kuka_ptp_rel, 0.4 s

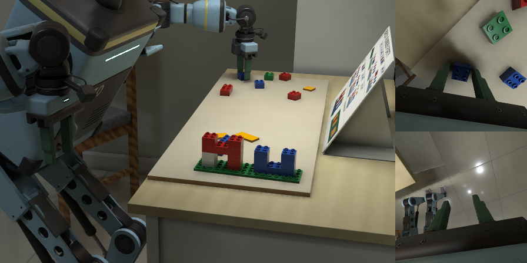R joints 138 101 -78 131 -73 112 -147, 293 -455 971, -1 0 -100, 0 -100 0, 46. L joints 136 112 -104 90 -95 89 -156, 258 712 811, -1 0 -100, 71 -70 0, 46. Torso joints 328. Base. Camera 956 -1356 1436, -36 86 -36, 92 39 0

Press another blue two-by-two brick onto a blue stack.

L: PTP_REL {A1 -0.04, A2 -0.05, A3 -0.01, A4 -0.01, A5 0.01, A6 0.01, A7 0.05}
L: GRIP(0.0)
